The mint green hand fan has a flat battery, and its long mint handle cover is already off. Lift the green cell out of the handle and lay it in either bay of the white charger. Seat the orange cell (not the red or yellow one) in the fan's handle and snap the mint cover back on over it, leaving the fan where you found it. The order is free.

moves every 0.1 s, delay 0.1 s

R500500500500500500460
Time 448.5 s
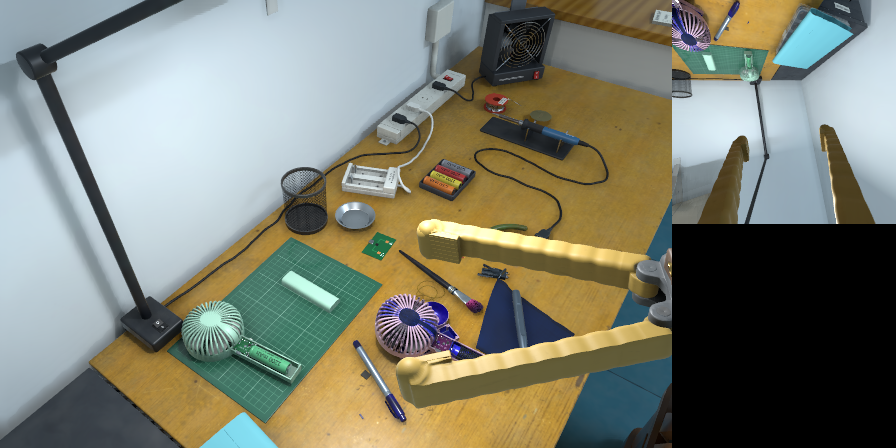C543 R514594327405521521478497403140

R496505504499504498460
R491513509497510495460
R486521514494516492500
R483527517491520490500
R482528517488521489500
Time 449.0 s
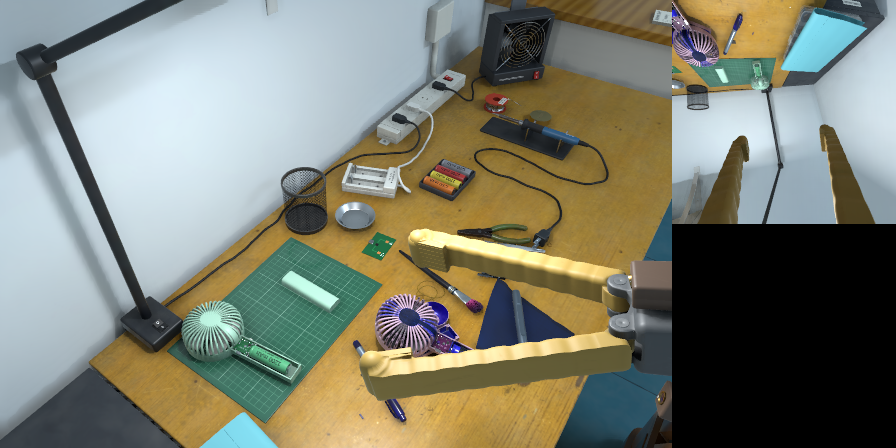C543 R508603333414533538457491410140

R483528517486520489500
R484527516484519490500
R484526515483519492460
R484525515482518493460
R485525515481517494465
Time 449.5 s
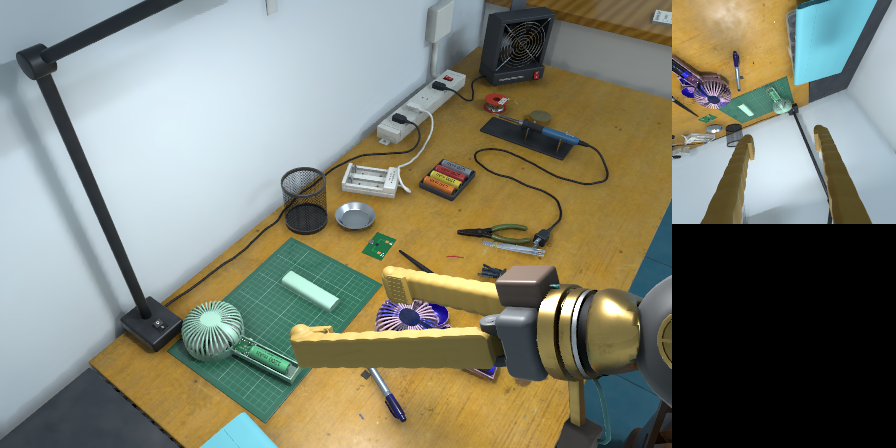C543 R500616341436557551429479433115

R485525514480517495500
R484525513480517497500
R483526515482518501500
R481528516486519506500
R481530516487520505500
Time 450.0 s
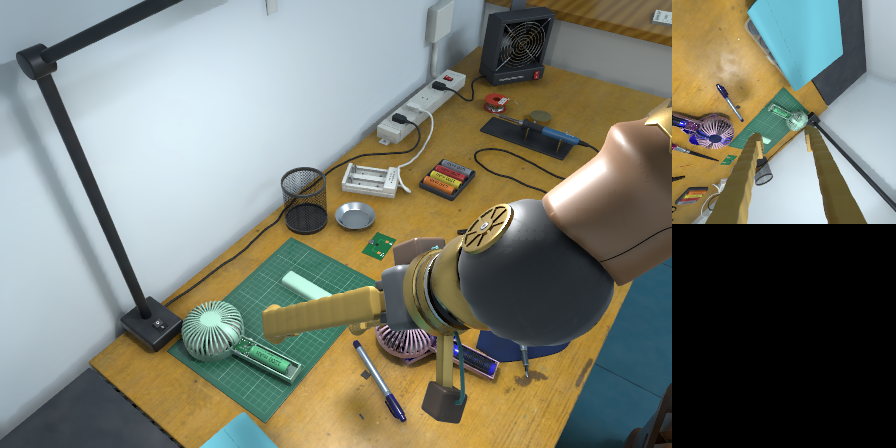C543 R491631349454576545412463471084

R482528515485520502500
R484527514483519500500
R485527512482518500500
R485528510481517500500
R485528509480516500500
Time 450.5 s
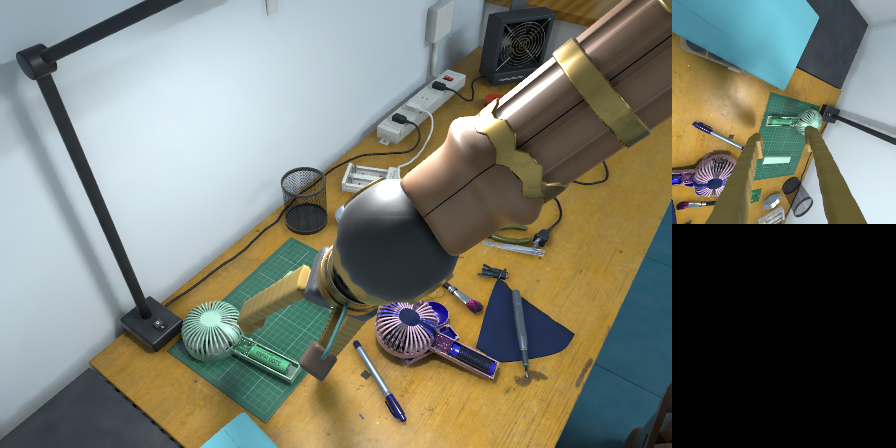C543 R481647356467588534410459518084

R487526507482515501500
R489522506485513501500
R493513504490508501500
R497506501495503501500
hold
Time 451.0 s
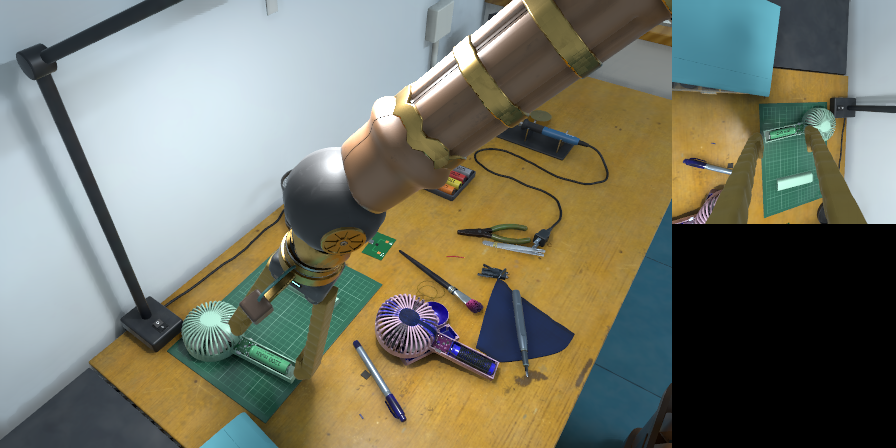C543 R475658360472595516418467548084

R500499500
hold
hold
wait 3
R499509502497500494500
R498518503494500489500
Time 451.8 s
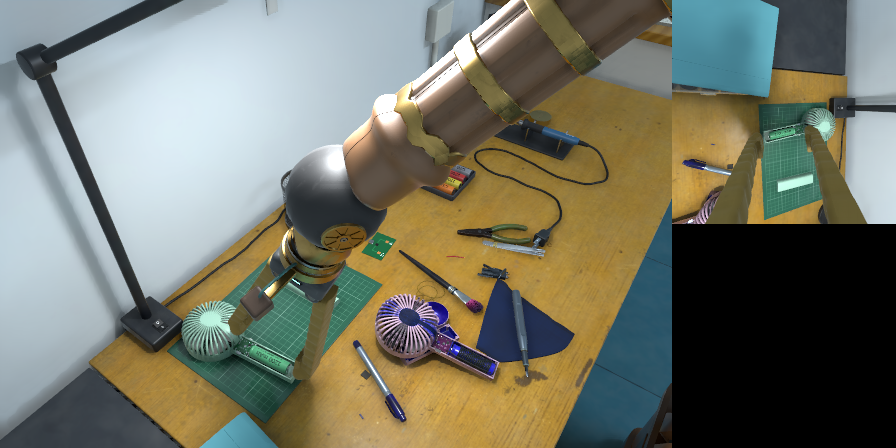C543 R475658360471594516418467547084

R499522502493500488500
R499519501494500490500
R499516501496500494500
R500512500
R501507500
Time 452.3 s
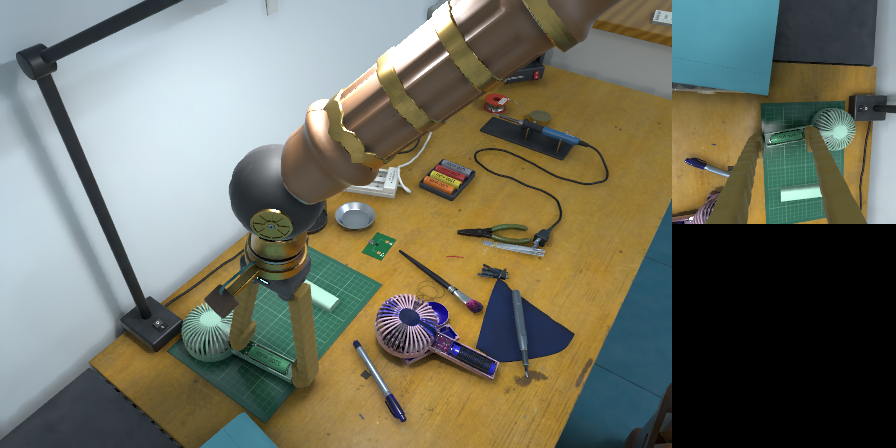C543 R474668361489599506414487550084

hold
hold
R500500500500500500482
hold
hold
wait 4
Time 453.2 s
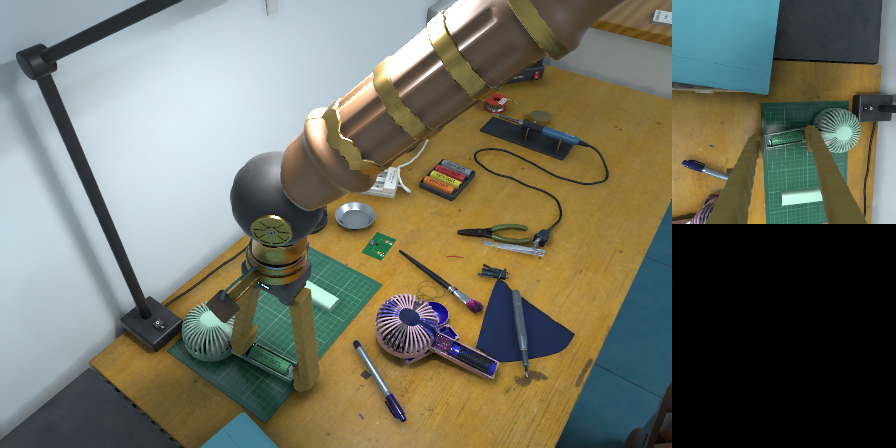C543 R474670361489599506414487550085

hold
hold
hold
hold
hold
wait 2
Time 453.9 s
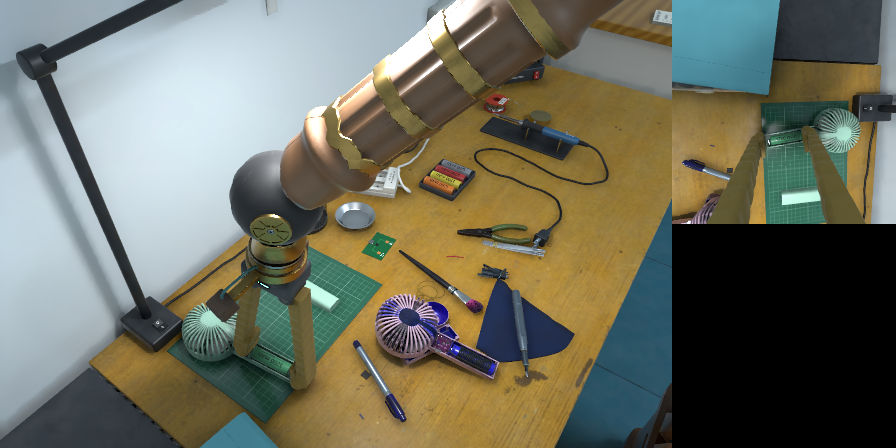C543 R474669361489599506414487550073

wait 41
R500501500501500501500
hold
hold
R500500500501500502500
R500499500502500504500
R500499500503500505500
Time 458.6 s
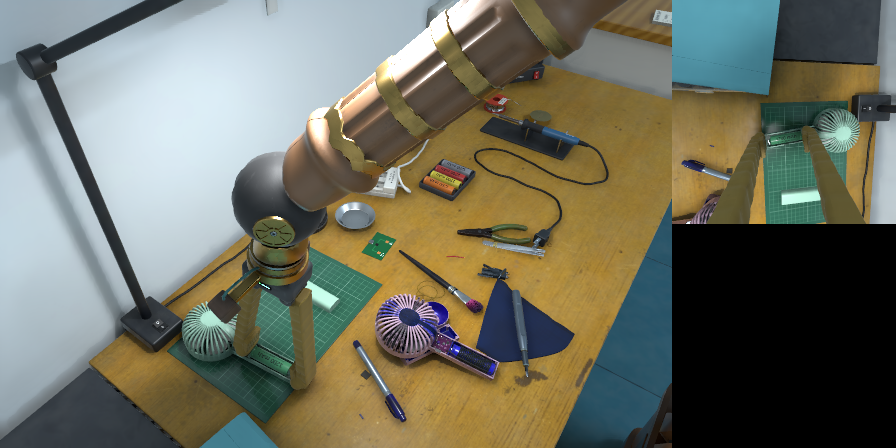C543 R474669361487599507414485550073

R501498500504500506500
R501498500504500506500
R501497500504500506500
R500497500503500506510
R500498499502500504500
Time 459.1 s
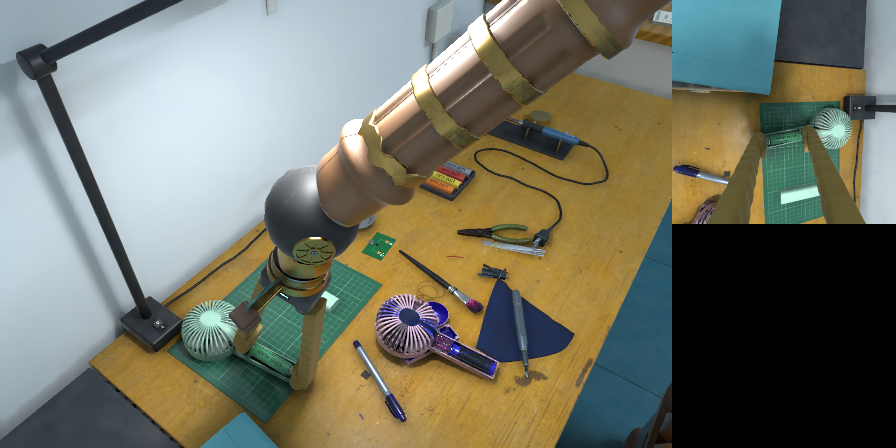C543 R475668361476596514417472548073

hold
hold
hold
hold
hold
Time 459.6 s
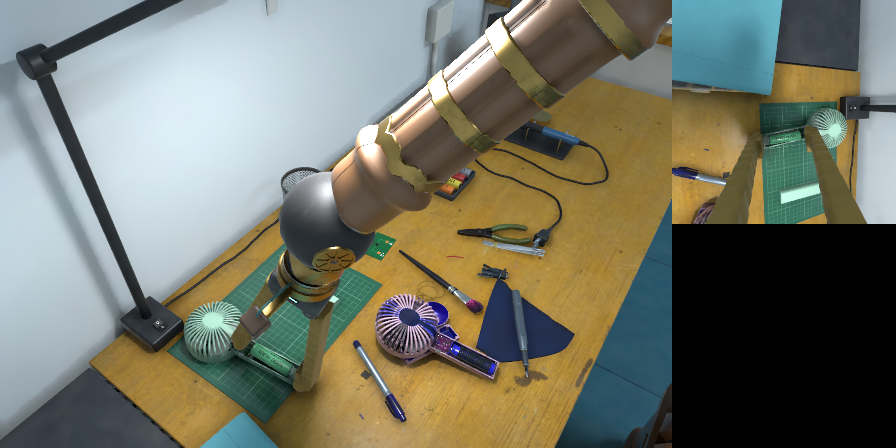C543 R475668360474595515417470548083

hold
R500494500
R500487500499502501500
R500487500497512502500
R500492501494522503460
R500494500493527504460
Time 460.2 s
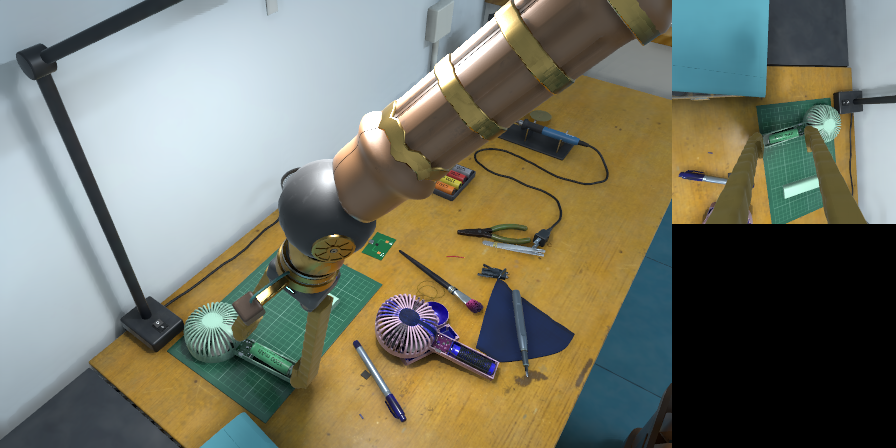C543 R475663360474595515425470559083

R500494500492528505460
R499494500492528505500
R499495501492527504460
R499495501492527504460
R498495501492528505467
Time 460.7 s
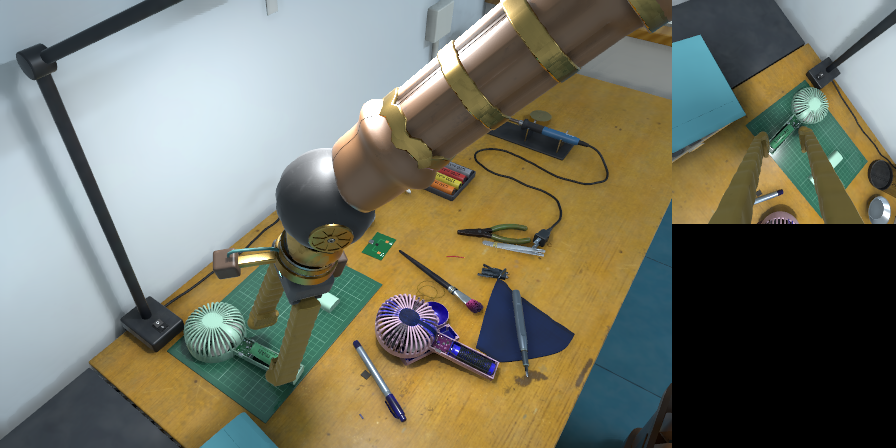C543 R474660361474595515469477592057

R497496502493528505500
R496497503493527504500
R496498503492527504500
R495499503492527505500
R495499502492528505500
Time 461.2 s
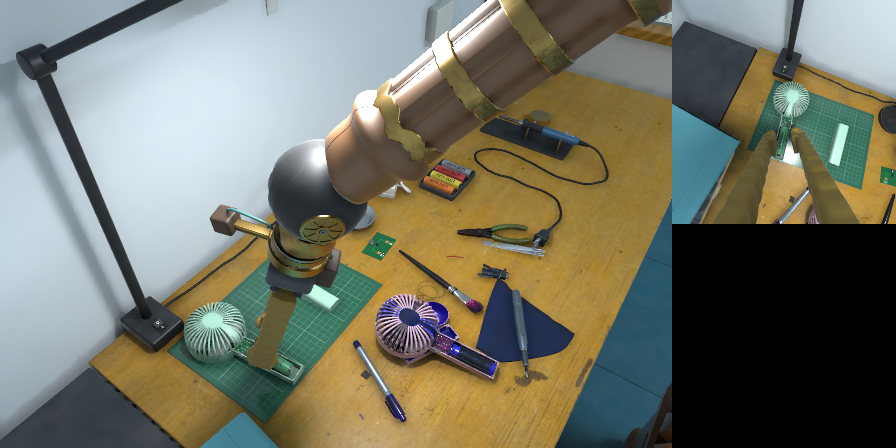C543 R472659362473595515522490597028

R496499502493526504500
R498499502496515502500
R499500501498505501500
hold
hold
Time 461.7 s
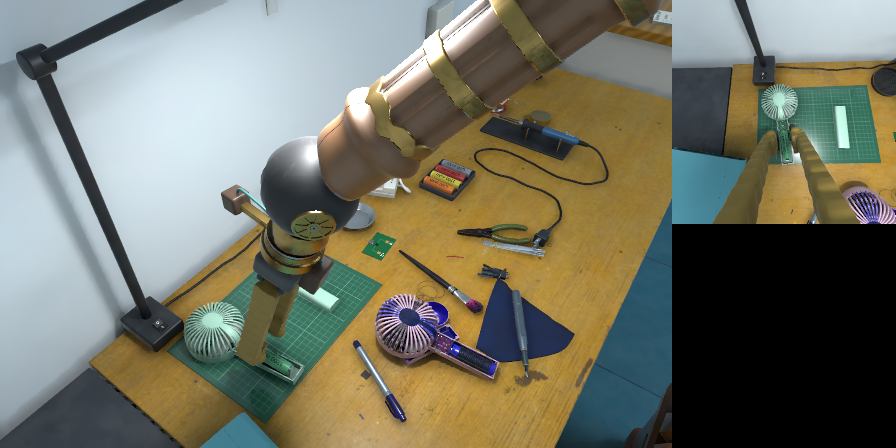C543 R471659363473595515550500586028

hold
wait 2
R500507500499500497500
R500514500497500494500
R500516501496500494500
R500514500497500494500
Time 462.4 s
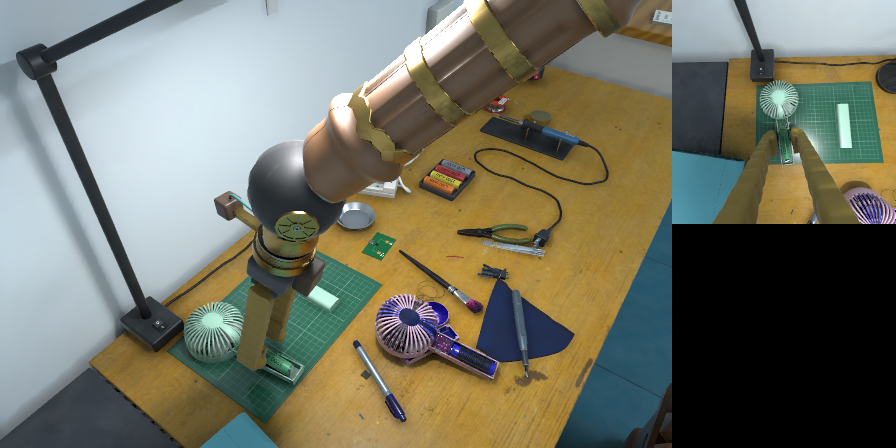C543 R471663363479597512550500586028

R500511500498500495500
R500509499498500497500
R500505500498500498500
hold
hold
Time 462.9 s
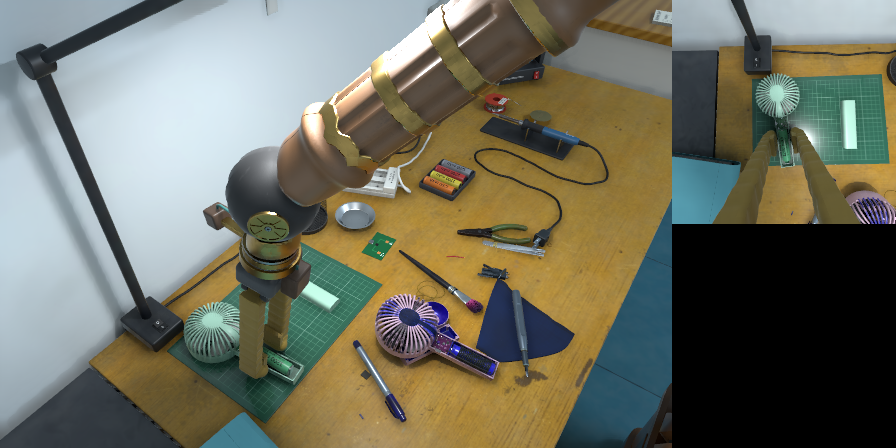C543 R471668363485599508550500586028

R500500499500500500482
hold
R501499500
hold
hold
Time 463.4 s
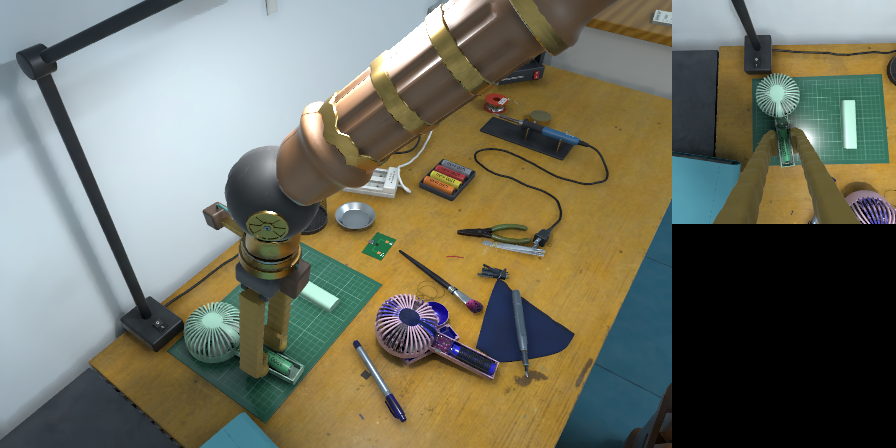C543 R471668363485599508550500586022

R500500500
hold
hold
R500500500500500500494
hold
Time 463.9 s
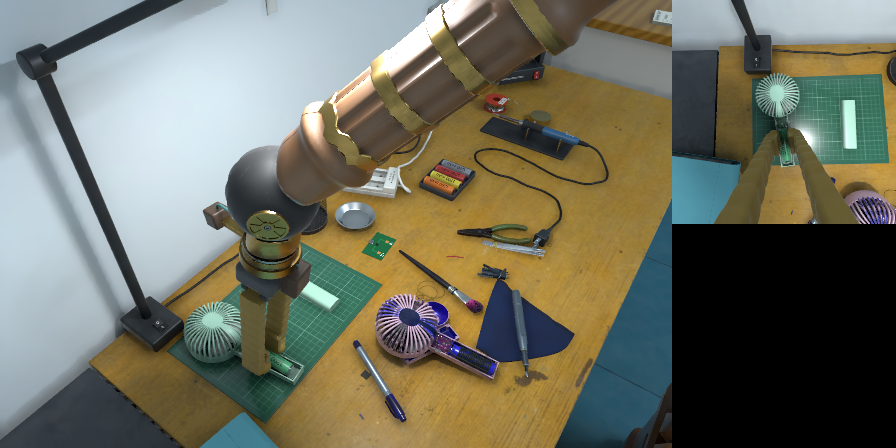C543 R471668363485599508550500586015

hold
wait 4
R500493500502500504500
R500486500505500508500
R500483500506500509500
R502483500505502508500
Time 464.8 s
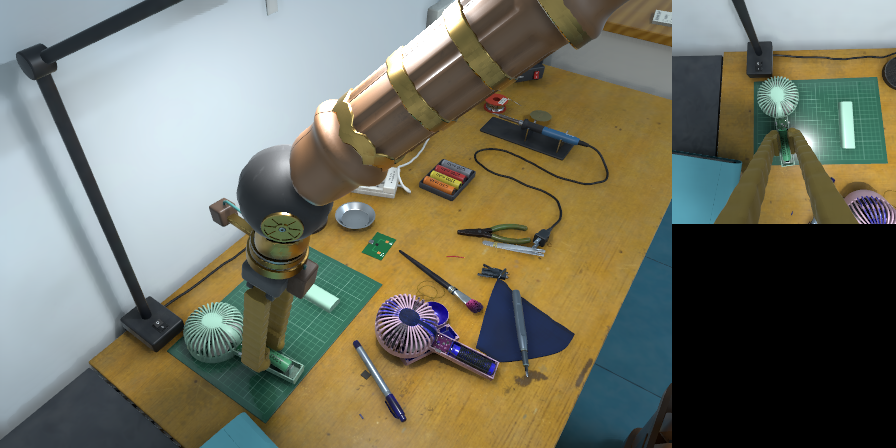C543 R471665363480597512550500586015

R508478499505509506500
R513473499506517504500
R515476507507522503500
R517485520507524503500
R518492527508524504500
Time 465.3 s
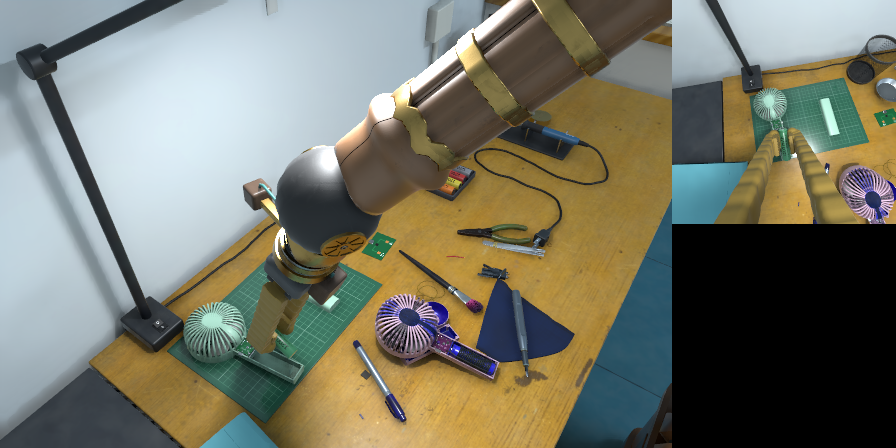C543 R476653364474592527568498573015

R518496530509524506500
R517499532510524507500
R516501533511524508500
R516501534511523511500
R518501535510523513500
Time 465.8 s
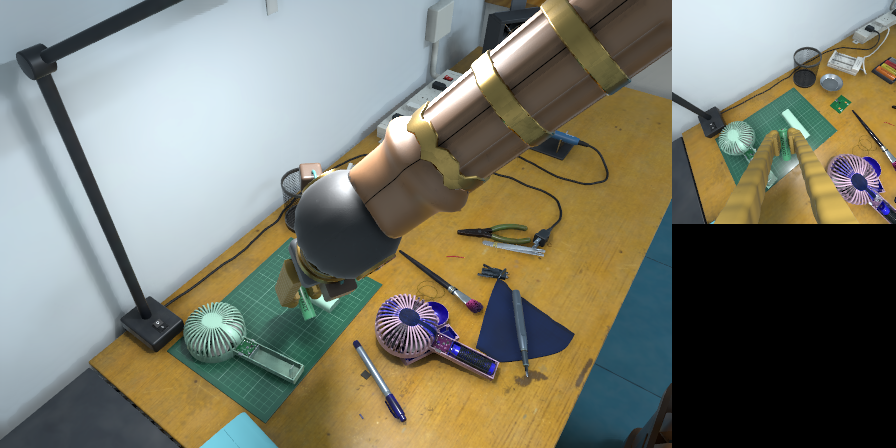C543 R485651380481584551593500536015

R521502539505526514500
R522502543501528516500
R523502545498528517500
R523503545497528517500
R523503542495528515500
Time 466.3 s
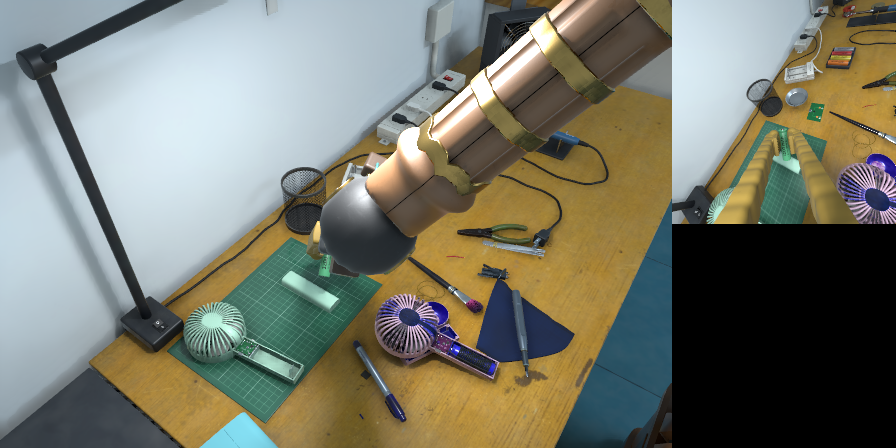C543 R496652402487576564596526488015

R522502540492528513500
R520502538488528511500
R520502537485528510500
R519502536485527510500
R519502536485527510500
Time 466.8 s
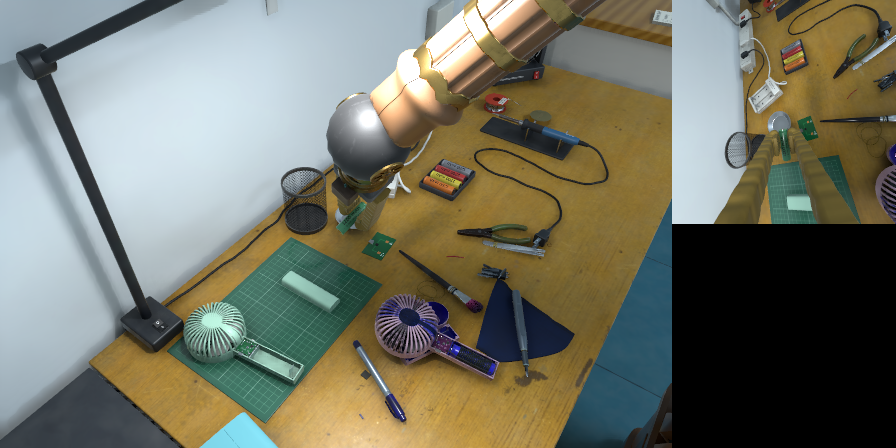C543 R509654424500585552566539436015

R519503536485527510500
R518502536485527511500
R518502536485527511500
R516503536485527512500
R512506537486526512500
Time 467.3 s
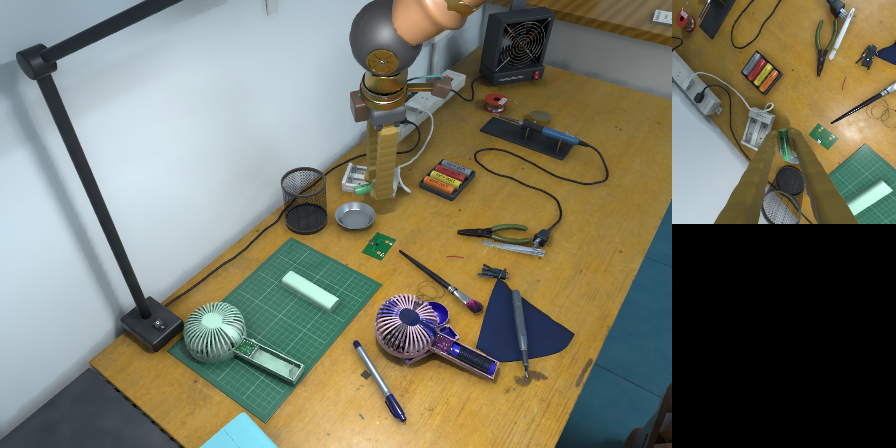C543 R519655444502597524516524404015

R505507536487524512500
R496509526490518509500
R489509515493512506500
R492505507497506504500
hold
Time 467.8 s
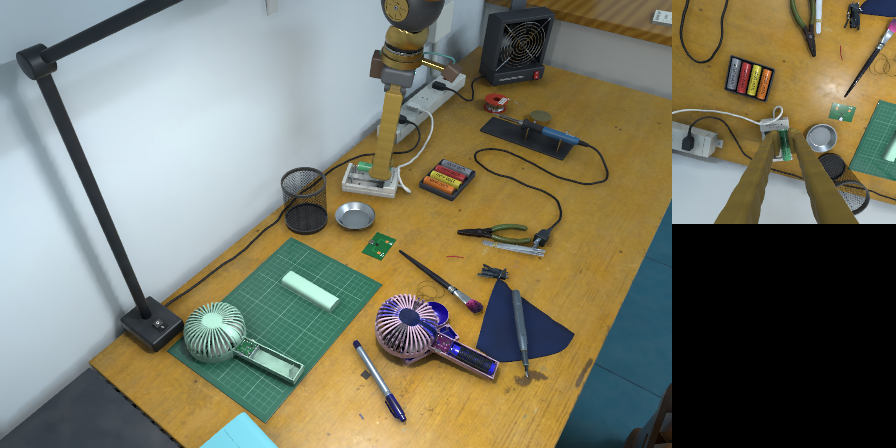C543 R519659460489599504475501403015

hold
hold
R500500500
hold
hold
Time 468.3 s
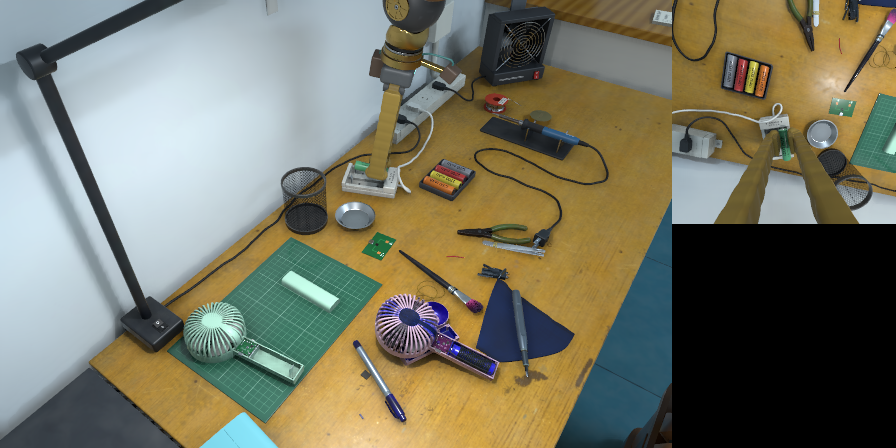C543 R519660461487599503474500403015

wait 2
R496505501
R492510502500500501500
R494512502501500502500
R498508501
R502504499
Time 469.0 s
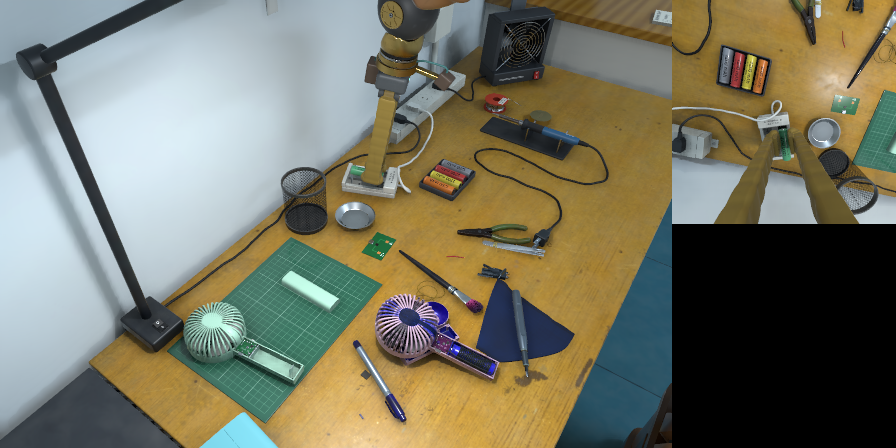C543 R517664461486599504474500403015

R505502499500500501500
hold
R501500500
R500502500
R499503500500500500510
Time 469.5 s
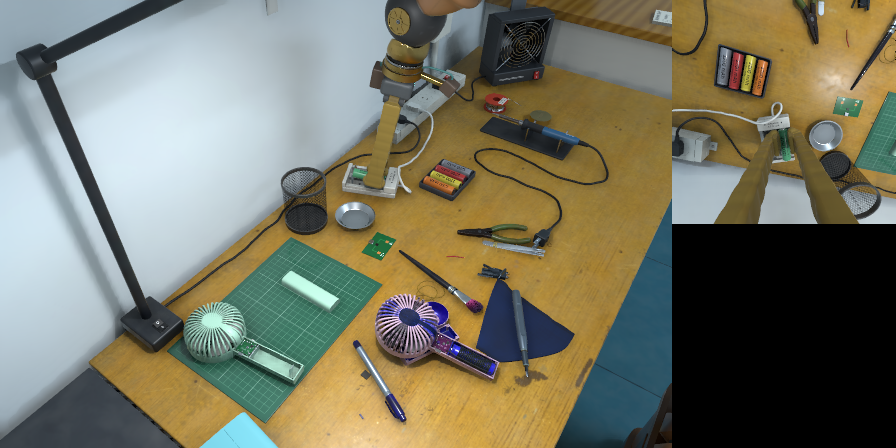C543 R518665461485599504474500403015

R499502500500500500509
hold
hold
hold
hold
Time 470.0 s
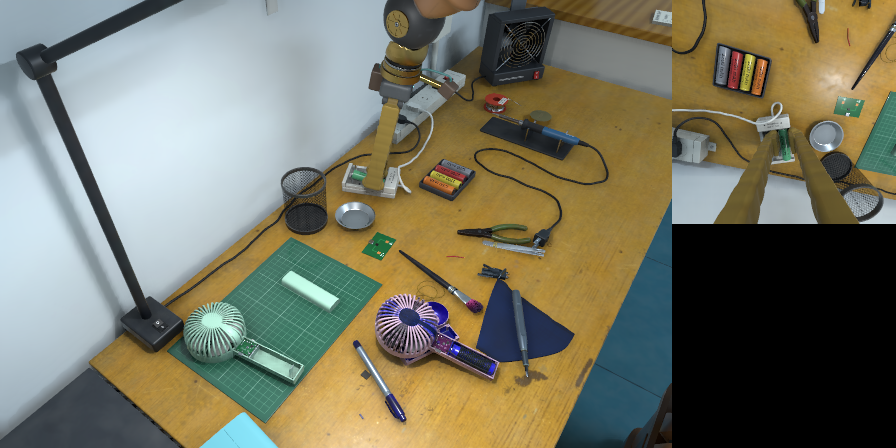C543 R518666461485599504474500403022

hold
hold
R495492501502500507500
R490485502503500514490
R483485505503500510500
R478491507
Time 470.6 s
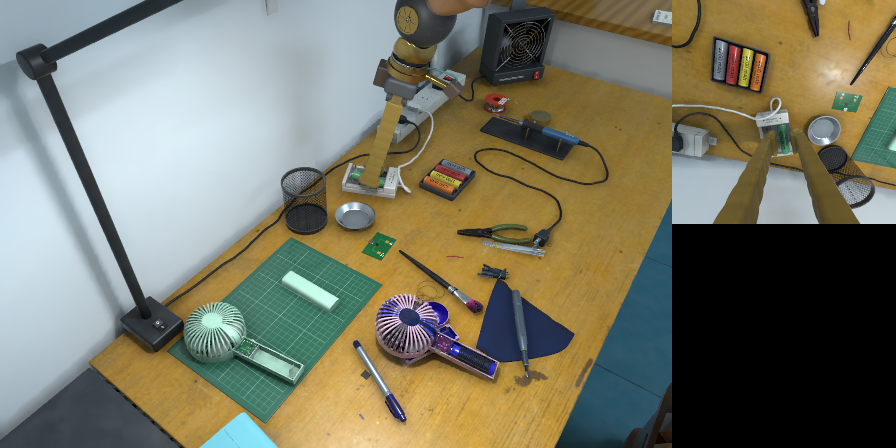C543 R515663461475597506474500403024

R484496504500500501500
hold
hold
R500500500500500500486
R500500500500500500500
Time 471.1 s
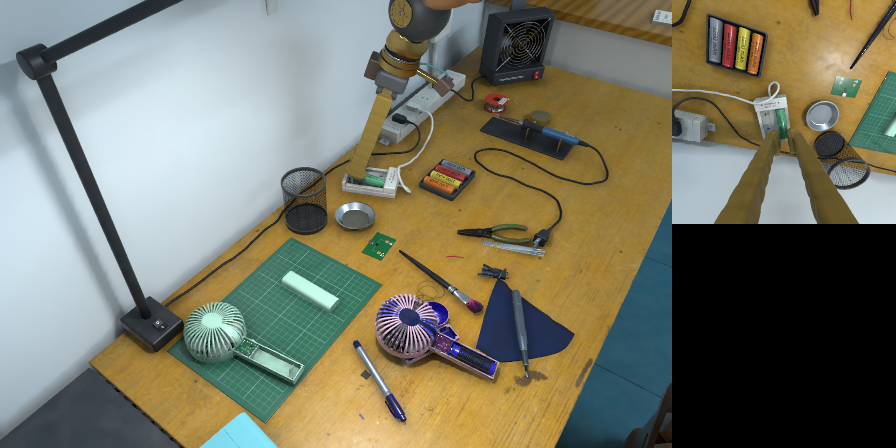C543 R509661463472596507474500403014

hold
hold
hold
R501503500
R501507500
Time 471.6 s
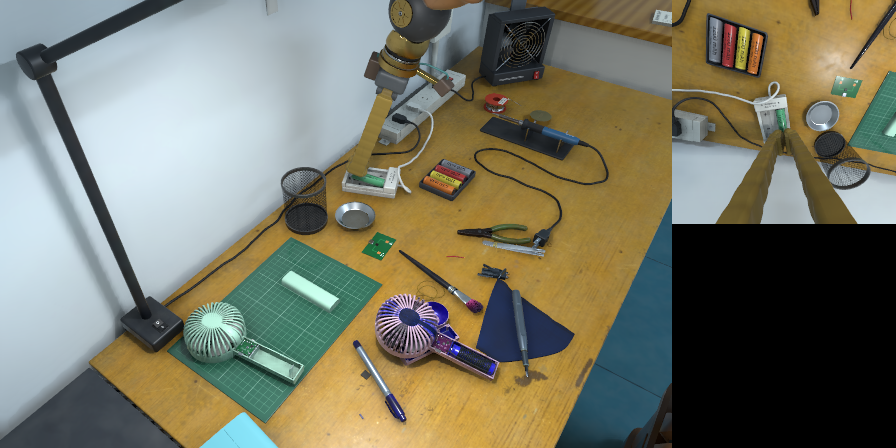C543 R509661463472596507474500403000

R500508499
R500508499
R500508500
R500506500
hold
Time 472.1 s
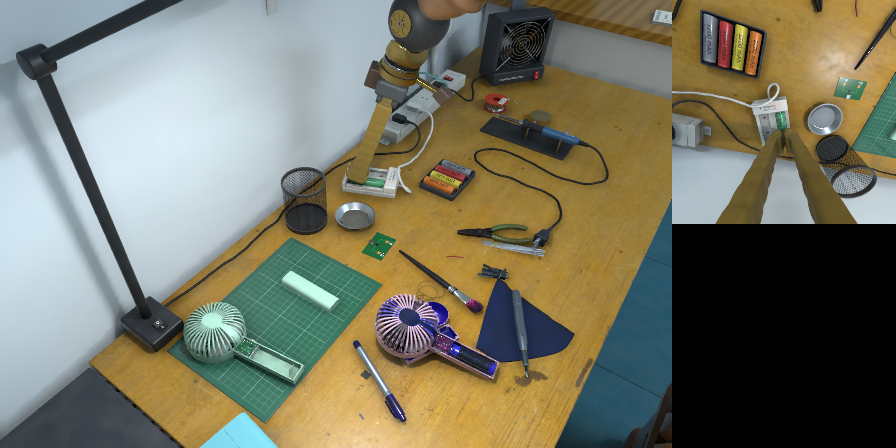C543 R509665463472596507474500403000

hold
R505492497502495500540
R512481495504489499540
R522478495506481497540
R533485496508474494540
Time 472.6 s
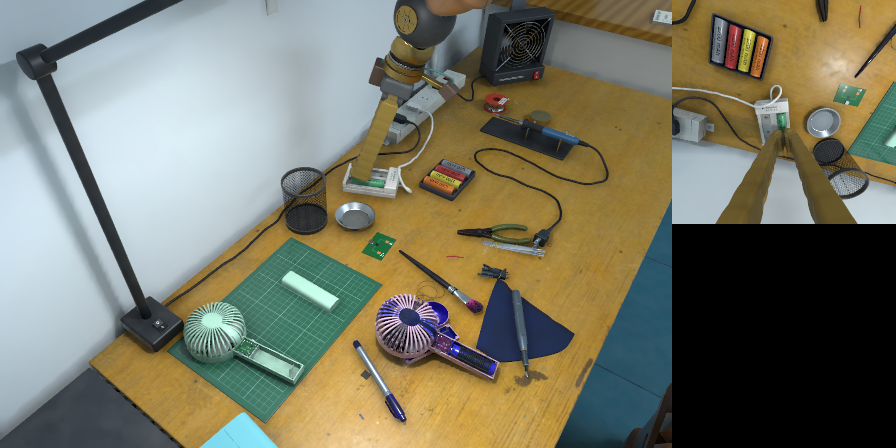C543 R513660462472596508486504401000

R539490498508472493540
R541494498507472492540
R541496498506471492540
R541497499506471492540
R541499500506471491538
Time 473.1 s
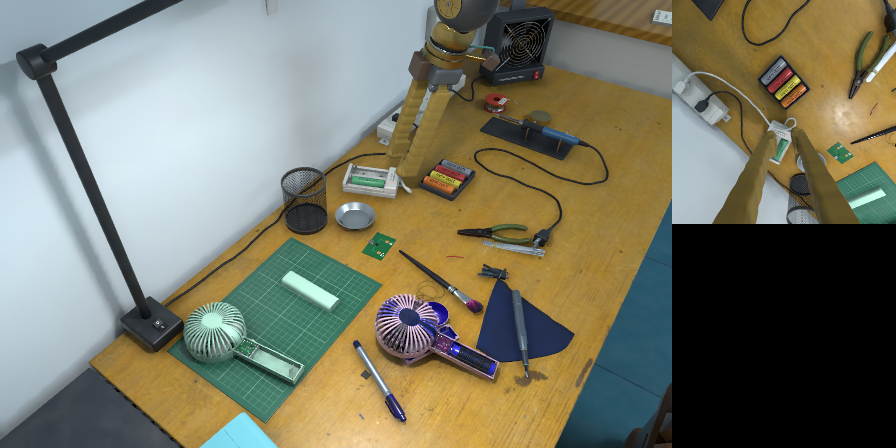C543 R532656461479597509535516408034

R539501499505472491500
R530507499503476492500
R518512499502481493500
R508509500501489495500
hold
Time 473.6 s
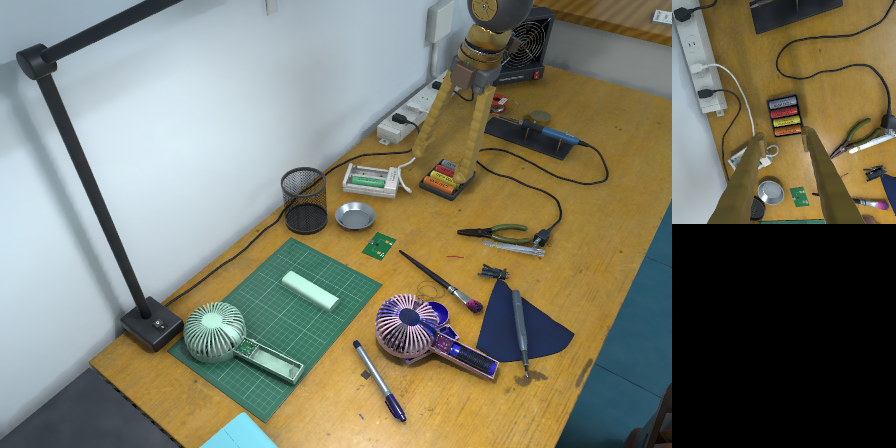C543 R550659460488599509577515438072

R500500500
hold
hold
hold
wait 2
R499508500497500496500
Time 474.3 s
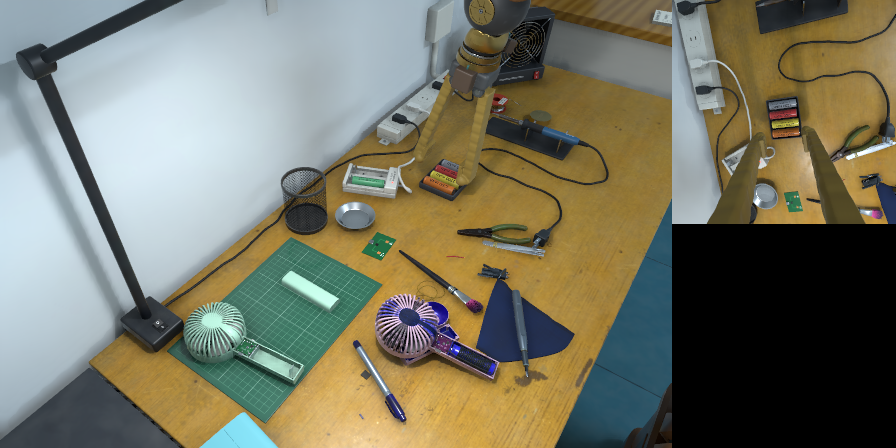C543 R550660460489599509578514439072

R498515499494500492500
R499517499494500492500
R500514499495500494500
R499512499
R499510500
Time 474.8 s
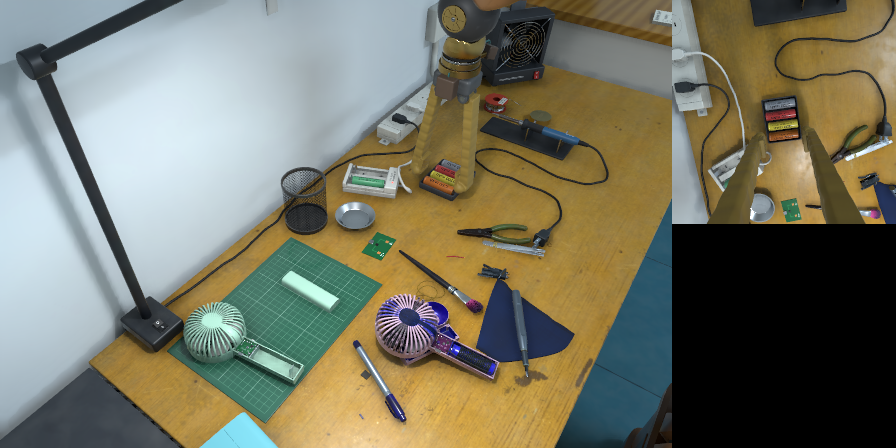C543 R550666460499600501579501438072

R500505500
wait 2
R500499500500500500483
hold
R500500500
hold
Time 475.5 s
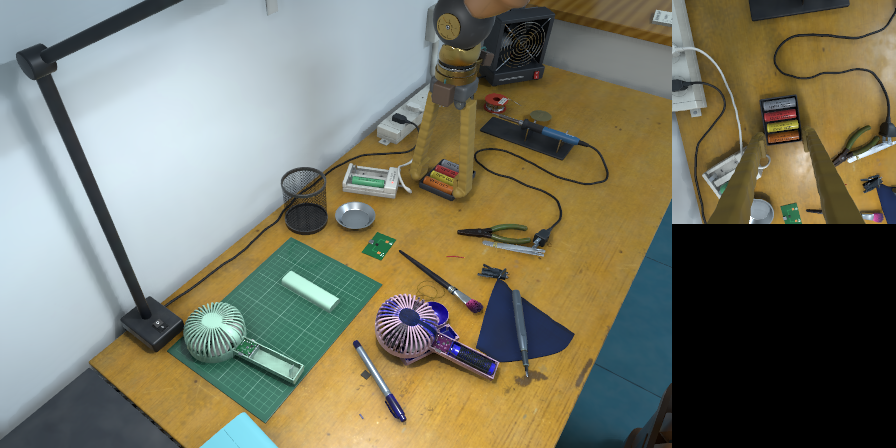C543 R550669460500600500579500438072

hold
hold
hold
hold
hold
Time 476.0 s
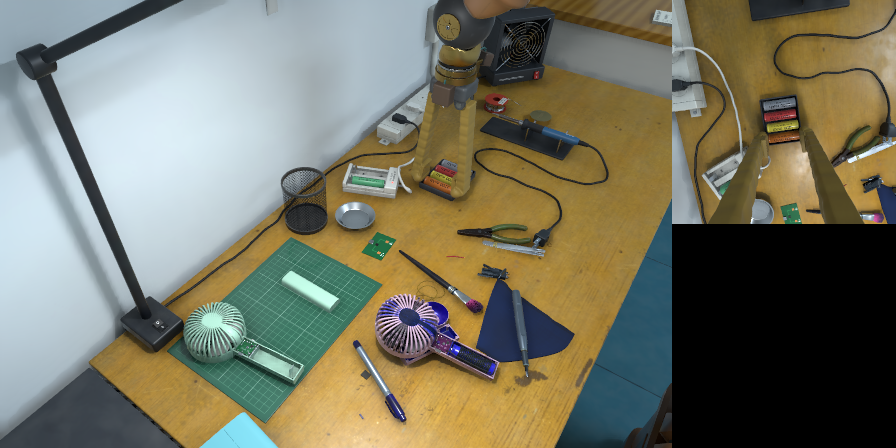C543 R550669460500600500579500438063

hold
R500491500
R500481500499500501500
R498472498496500509500
R495467494492501517500
R488471485491501521500
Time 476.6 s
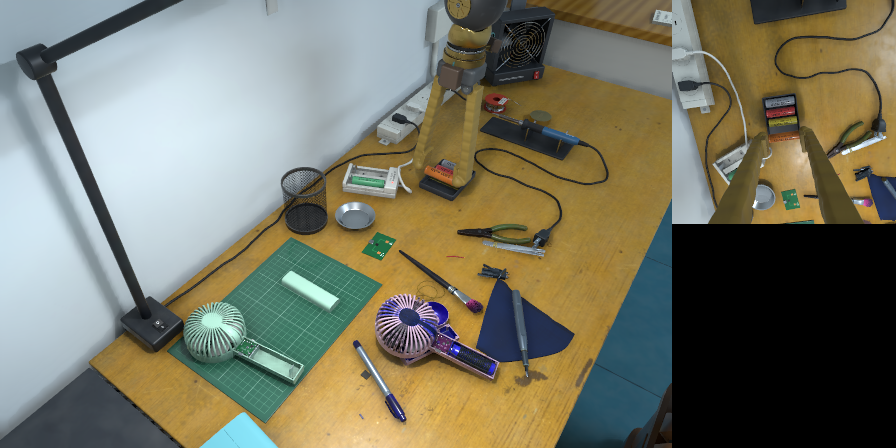C543 R549660459491600496578505438063

R482478477492500521500
R478486472494500521500
R476492470495500519500
R476496469497500518500
R477498470499501516500
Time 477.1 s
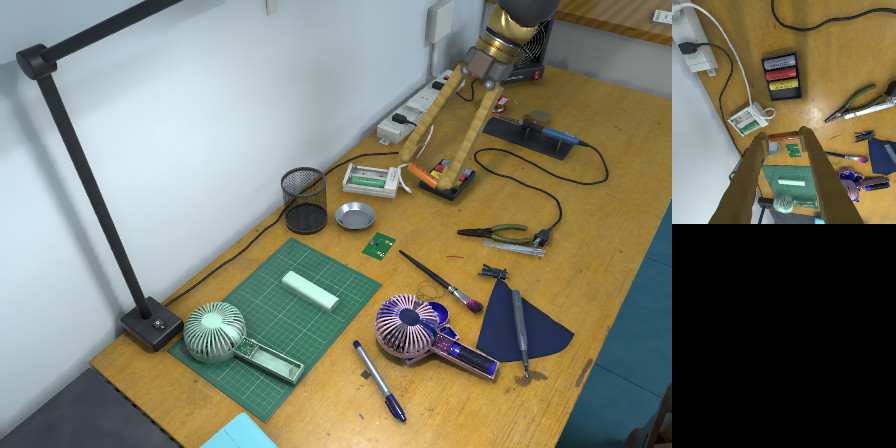C543 R538651445457589486573525436062

R477499470501501515500
R477499469502501513500
R474499464502501511500
R470499459502499508500
R469500456500497504500
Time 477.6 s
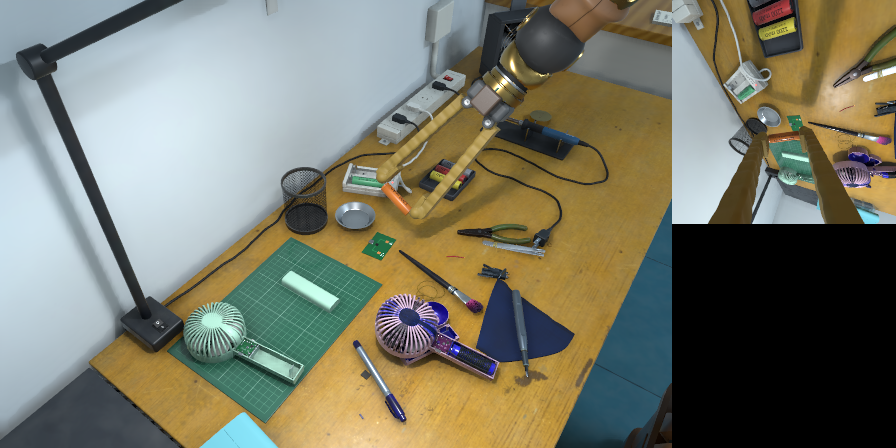C543 R524651427437577490564543436062

R469500456498496500500
R472500459497495495500
R475500463498495490500
R477500466500495488500
R478501468503496489500
